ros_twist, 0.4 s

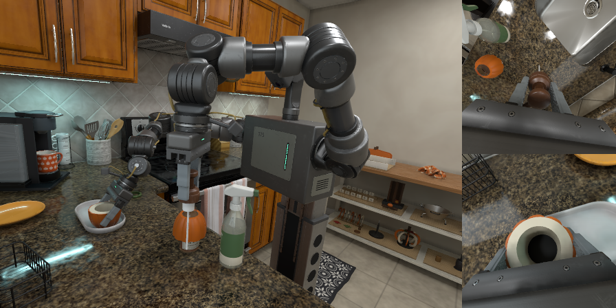R 683 -242 41, 64 3 -77, 5 -100 0, 99. L 587 214 288, 0 0 -100, 76 65 0, 41. Base. Camera 810 640 480, -59 -77 -23, -80 59 8

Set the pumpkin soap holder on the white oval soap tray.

right_twist: {linear: {x: 0.001, y: 0.001, z: 0.001}, angular: {x: 0.00, y: -0.01, z: 0.00}}
right_gripper: {position: 0.110}
left_twist: {linear: {x: 0.000, y: 0.000, z: 0.000}, angular: {x: 0.00, y: 0.00, z: 0.00}}
left_gripper: {position: 0.032}
cmd_vel: {linear: {x: 0.000, y: 0.000}, angular: {z: 0.000}}
